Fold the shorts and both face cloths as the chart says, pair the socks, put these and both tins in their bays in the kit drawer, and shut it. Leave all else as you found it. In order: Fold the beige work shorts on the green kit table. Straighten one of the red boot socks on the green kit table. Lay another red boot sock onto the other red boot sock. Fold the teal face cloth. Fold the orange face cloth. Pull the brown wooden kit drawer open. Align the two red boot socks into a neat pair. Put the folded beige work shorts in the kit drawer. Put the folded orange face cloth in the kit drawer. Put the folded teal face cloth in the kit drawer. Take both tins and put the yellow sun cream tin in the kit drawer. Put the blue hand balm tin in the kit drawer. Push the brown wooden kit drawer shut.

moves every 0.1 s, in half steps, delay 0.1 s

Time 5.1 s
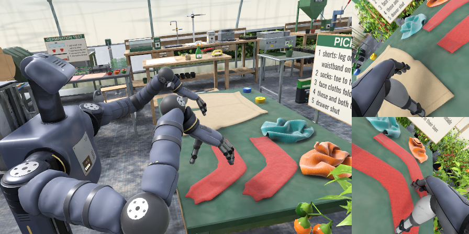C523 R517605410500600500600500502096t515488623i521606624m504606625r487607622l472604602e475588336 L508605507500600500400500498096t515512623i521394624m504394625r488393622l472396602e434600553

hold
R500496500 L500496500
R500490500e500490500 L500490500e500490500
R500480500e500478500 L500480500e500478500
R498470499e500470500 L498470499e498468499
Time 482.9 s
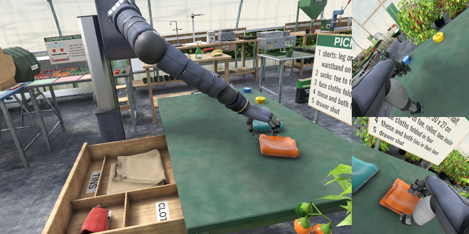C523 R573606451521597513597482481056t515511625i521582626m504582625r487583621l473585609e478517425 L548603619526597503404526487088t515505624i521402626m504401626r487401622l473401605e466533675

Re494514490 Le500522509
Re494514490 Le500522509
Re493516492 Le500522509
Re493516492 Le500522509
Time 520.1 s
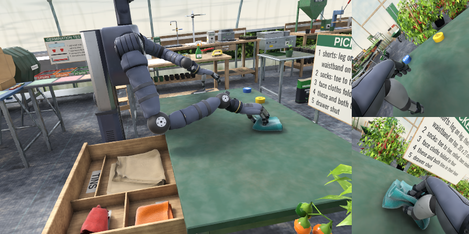C523 R588619502546589509588456483014t515531625i522558627m504560627r488560621l472555609e472595468 L547603619526597503404526487088t515505624i521402626m504401626r487401622l473401605e466550681

Rm500492499r500496500l500495500
R501512498t500506498i500494498m500497498r500493500
R501512498500502500500t501517495i499487496m501494496r500491500
Rt502528490i499482493m501492495
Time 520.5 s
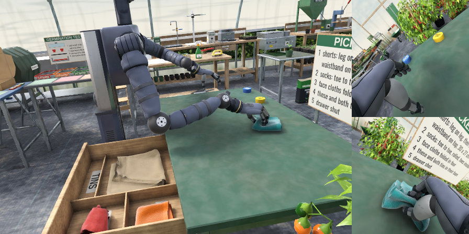C523 R589619502546589509588456483013t515529625i521556627m504558627r487555622l472550609e473595468 L547603619526597503404526487088t515505624i521402626m504401626r487401622l473401605e466550681

Rt503533487i498480492m501490495r501494497
Rr501493497
hold
Rr501495498
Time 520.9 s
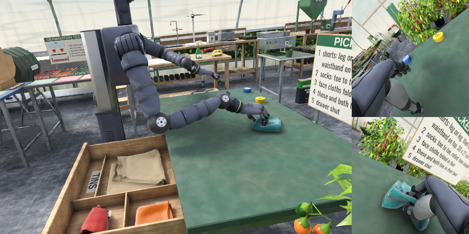C523 R589619502546588508588455482008t517531625i526553626m504557626r487552622l472550609e472596468 L547603619526597503404526487088t515505624i521402626m504401626r487401622l473401605e466550681

Rt501532487m500490496r501495498
Rl500499500
R499506497
R499498497
R499490497500500500500
R497480496499500497500t501532487
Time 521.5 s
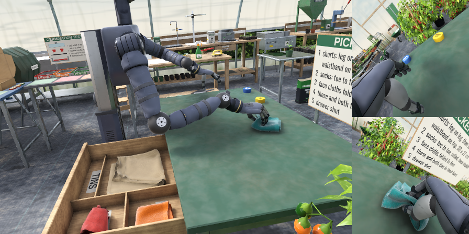C523 R589618502546588508588456482008t517532625i526553626m504556626r487551622l472549609e472596468 L547603619526597503404526487088t515505624i521402626m504401626r487401622l473401605e466550681

R495474497500502496500r501496498
R493470496500504496500t500524492i494486495m501493497r500498499
R493468496499504497500t499517495i494489496m501494498r500499500
R492470494499504497500
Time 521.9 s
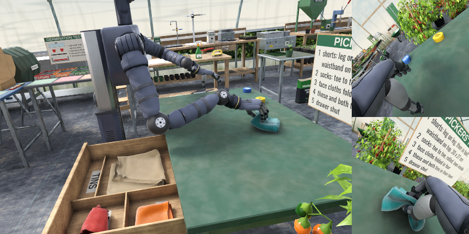C523 R588613501549587507586453481008t517532625i524554627m504556626r488549621l472549609e471596467 L548603619526597503404526487088t515505624i521402626m504401626r487401622l473401605e466550681

R492472494498504495500t500518495i497487496
R490474493r500498499
R492480494499502497500
R496488496t501520494m500494497
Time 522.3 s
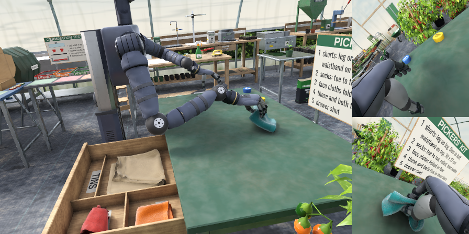C523 R586607500551586505585451479009t515531626i521553626m504556626r487549622l472549609e470596467 L548603619526597503404526487088t515505624i521402626m504401626r487401622l473401605e466550681

R498494499
hold
hold
R493492492500504500500
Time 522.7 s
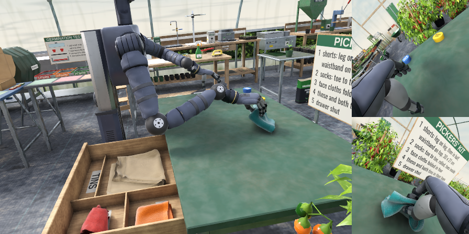C523 R586606499551586505584451479008t515531626i521553626m504555626r487549621l472549609e470596466 L548603619526597503404526487088t515505624i521402626m504401626r487401622l473401605e466550681

R485484481501506498500e489496486
R477474470501506498500
R471468461500508500500
R466470456499510502500
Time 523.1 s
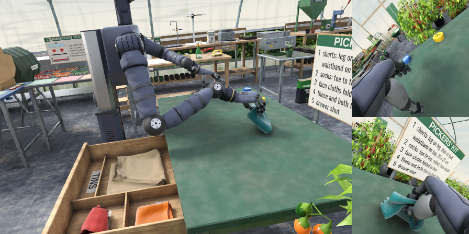C523 R582601494552585503583450475008t515531626i521553626m504555626r487549621l472549609e468595463 L548603619526597503404526487088t515505624i521402626m504401626r487401622l473401605e466549681

R464474451498512499500
R463484448498514499500
R462494445500514500500
R464498442500514500500
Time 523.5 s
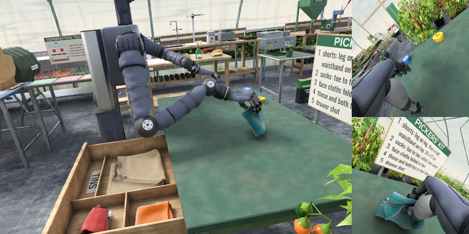C523 R574597483552585498580450468008t514531625i521553626m504556626r487549621l472549609e461594459 L548603619526597503404526487088t515505624i521402626m504401626r487401622l473401605e466549681

R465500440500512500500
R465500440498512499500
R465500440498514499500e459488479
R465498440500514500500
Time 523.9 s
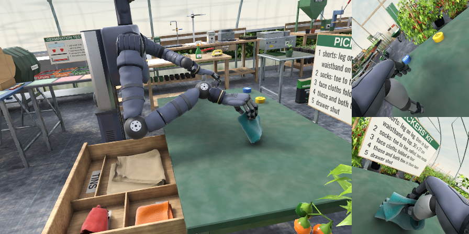C523 R566597470552585493577450460008t513531625i521553626m504556626r487549621l472549609e451592454 L548603619526597503404526487088t515505624i521402626m504401626r487401622l473401605e466549681

R466498438500514500500
R467500436498514499500
R465500436498514499500
R464500437500514500500
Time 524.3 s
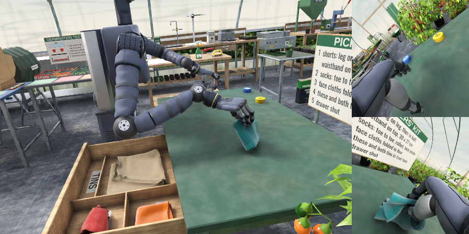C523 R559597456551585487572449453008t513531625i521553626m504556626r487549622l472549609e442590451 L548603619526597503404526487088t515505624i521402626m504401626r487401622l473401605e466549681

R464500437500514500500t504523493i499487495m501493497e462486490
R464500437498514499500t504520494i499489496e462486490
R464500437498514499500
R463500439500514500500t504523493i499488496
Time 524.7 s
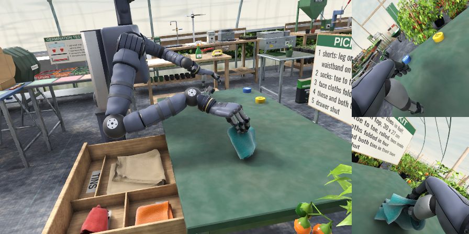C523 R551596441550585482567449446008t512531625i521552626m504556626r487549622l472549609e433587448 L548603619526597503404526487088t515505624i521402626m504401626r487401622l473401605e466550681

R462500441500514500500t504521494
R460500442498514499500t504524492i499487495r501497499
R460500442498514499500t505527491i498485494m500491496
R459500444500514500500t505529489i498484493e467488504
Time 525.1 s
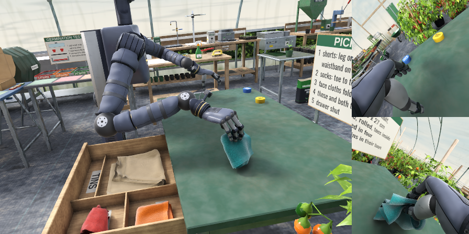C523 R542596428548585476561449439008t512531625i522552626m504556626r487549622l472549609e426585449 L548603619526597503404526487088t515505624i521402626m504401626r487401622l473401605e466550681

R458500445498516499500t506532487i498482492m500490495r501496498e469488504
R455500446498516499500t507534486i498481492m501489495
R455500446498516499500
R454500445498516499500t506531488i497482492
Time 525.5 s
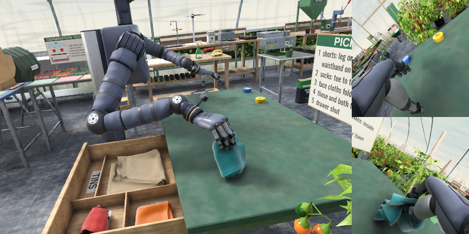C523 R533596415545584471553448433007t512532625i522552626m504556627r487549622l472549609e418582450 L548603619526597503404526487088t515505624i521402626m504401626r487401622l473401605e466549681

R454500445498516499500t506534486i497481492m501488495
R453500447500516500500
R453500447498516499500e479492507
R450500448498516499500
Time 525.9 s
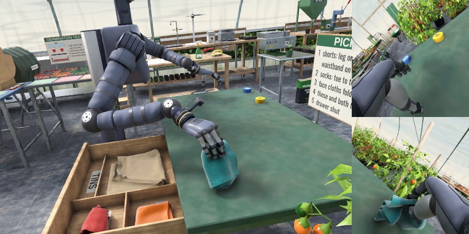C523 R522596403542584465545448427007t511532625i521551626m505556627r487549622l472549609e413581453 L548603619526597503404526487088t515505624i521402626m504401626r487401622l473401605e466549681

R450500448498516499500m500488494
R449500450498516499500
R448502452498516499500
R447502453500516500500
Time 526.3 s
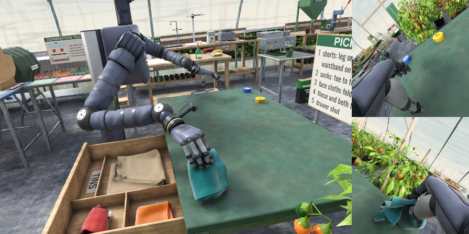C523 R511597392538583460535447423007t510532625i521551626m504556627r487550622l472549609e408580455 L548603619526597503404526487088t515505624i521402626m504401626r487401622l473401605e466549681

R448500456500516500500e483492507
R447500458498516499500e483492507
R445500459497516501500
R442502460497516501500
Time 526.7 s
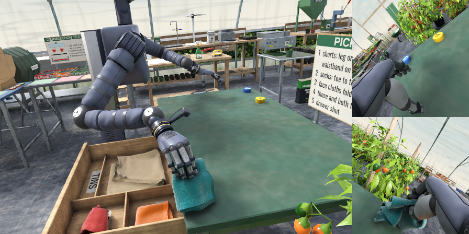C523 R499597382533583455526446420006t510532625i521551626m504556627r487550622l472549609e404578457 L548603619526597503404526487088t515505624i521402626m504401626r487401622l473401605e466549681

R437504460498514499500
R433508460498512499500
R430512461498512499500e479492516
R436514468498514499500e484496519
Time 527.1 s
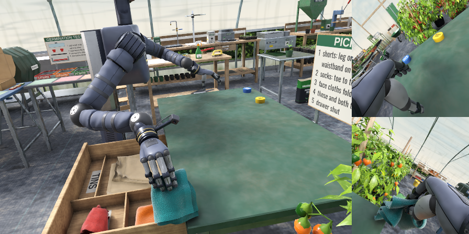C523 R485598372529582451518445418006t509532625i521550626m504556627r487550622l472549609e400577461 L548603619526597503404526487088t515505624i521402626m504401626r487401622l473401605e466549681

R445518475497512501500
R459528484497508501500
R470540492498506499500
R479552498
